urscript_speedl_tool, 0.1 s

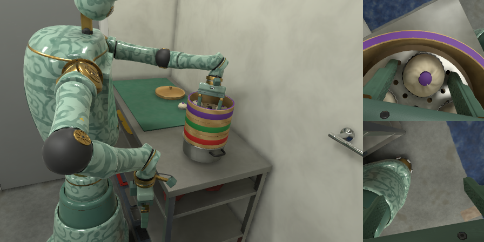R -58 686 633, -1 100 -1, 19 0 -98, 110. L 161 487 999, -9 93 -35, -96 1 26, 72. Base. Camera 1579, 5 47 88, 99 -10 0

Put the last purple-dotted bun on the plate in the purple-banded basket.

speedl(in_tool([0.000, 0.000, 0.000, 0.00, 0.00, 0.00]), a=5) # right
rq_move(0) # right
speedl(in_tool([0.016, 0.000, -0.054, 0.00, 0.00, 0.00]), a=5) # left
rq_move(87) # left
set_base([0.000, 0.000, 0.00])
